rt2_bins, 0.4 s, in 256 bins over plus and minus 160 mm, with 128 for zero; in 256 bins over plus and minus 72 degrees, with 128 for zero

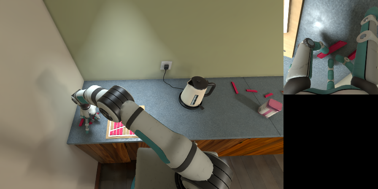R 429 566 26, 0 0 -100, 34 94 -1, 27, tips 0 -22 133, 110 -35 132, 12 18 133, -12 17 133, -112 -37 129. Base. Camera 15 197 904, 59 3 -81, 6 -100 0

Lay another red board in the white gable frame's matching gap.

0 128 129 127 128 128 129 211 128 128 128 128 128 128 128 128 128 128 128 128 128 128 128 128 128 128
